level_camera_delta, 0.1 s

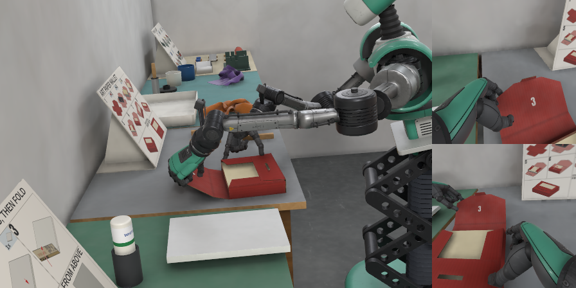R 33 575 1607, -1 75 -66, -98 11 14, 69, tips 16 -10 122, 15 104 124, 6 44 75, -10 40 66, -21 39 59. L -118 549 1399, 11 80 58, 97 -20 9, 26, tips 15 -19 125, 15 -75 126, 6 -44 74, -10 -40 66, -21 -39 60. Base. Camera 618, -3 31 95, 100 8 0

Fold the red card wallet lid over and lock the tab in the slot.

R499503500501500501497t496503500i500502500m500500500r500500500l500500501 L538462504500501503499t500501500i500501500m500500500r500500500l500500500 B500500500
